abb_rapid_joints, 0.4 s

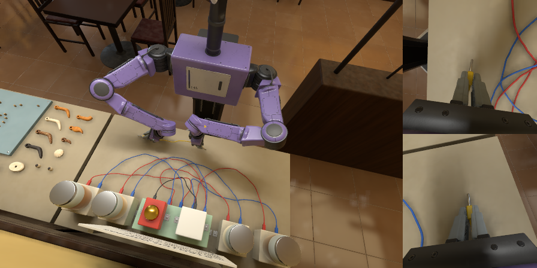R joints 88 43 48 127 -73 -130 47, 314 -301 21, 2 -71 -70, -100 -3 0, 12. L joints 91 17 70 118 -67 -98 39, 317 23 66, 1 17 -99, 100 -6 0, 12. Torso joints 818. Base. Camera 745 72 993, -47 -6 -88, -21 98 5
T_ROB_R: MoveAbsJ [88.4,43.4,48.4,126.6,-72.6,-129.6,47.1], vmax, fine, tool0;
T_ROB_R: g_MoveTo 12.2;
T_ROB_L: MoveAbsJ [91.1,17.0,69.8,118.4,-67.4,-98.1,38.9], vmax, fine, tool0;
T_ROB_L: g_MoveTo 11.9;
Set_torso [818.4];
Set_base [0.0,0.0,0.0];

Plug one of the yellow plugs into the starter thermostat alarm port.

T_ROB_R: MoveAbsJ [90.3,42.4,48.4,127.8,-70.0,-130.3,48.4], vmax, fine, tool0;
T_ROB_R: g_MoveTo 0.0;
T_ROB_L: MoveAbsJ [91.0,17.1,69.8,118.5,-67.5,-98.1,38.7], vmax, fine, tool0;
T_ROB_L: g_MoveTo 0.0;
